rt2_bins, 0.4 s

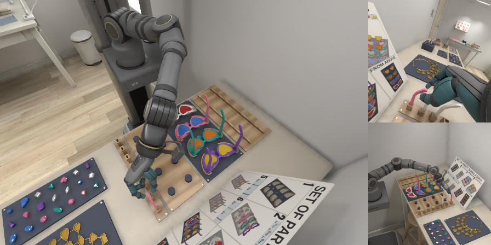R 658 -184 970, 43 -1 -90, -2 -100 0, 8, tips 13 25 104, 13 53 105, 5 37 63. Base. Camera 799 -150 1434, -50 29 -82, 52 85 -2

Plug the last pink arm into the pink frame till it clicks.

0 139 129 101 128 128 128 231 128 128 128 128 128 128 128 128 128 128 128 128
